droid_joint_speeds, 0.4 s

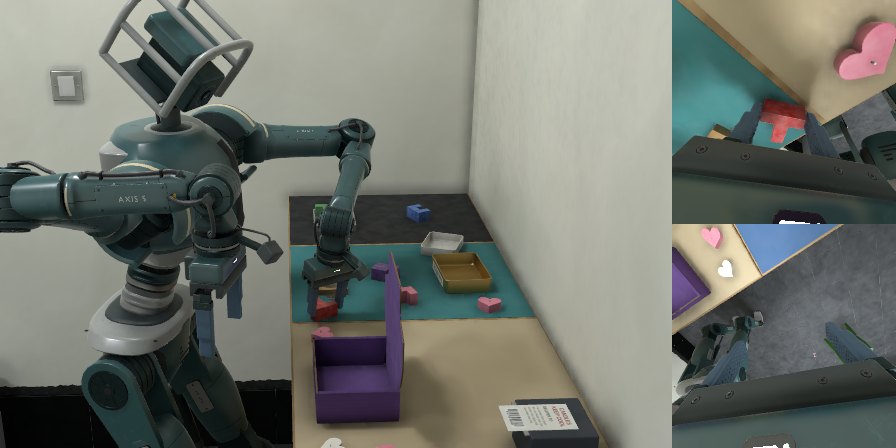R joints 33 117 -23 108 115 -95 6, 292 -497 301, 0 0 -100, 0 -100 0, 110. L joints 86 39 -111 125 -98 82 43, 293 155 30, -15 15 -98, -70 -72 0, 59. Torso joints 438. Base. Camera 714 -1663 929, -20 91 -36, 98 21 0

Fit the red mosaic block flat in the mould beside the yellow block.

[0.00, 0.00, 0.00, 0.00, 0.00, 0.00, 0.00, 0.00, 0.05, 0.03, 0.04, 0.04, 0.06, 0.04, 0.00, 0.56, 0.000, 0.000, 0.000, 0.000]
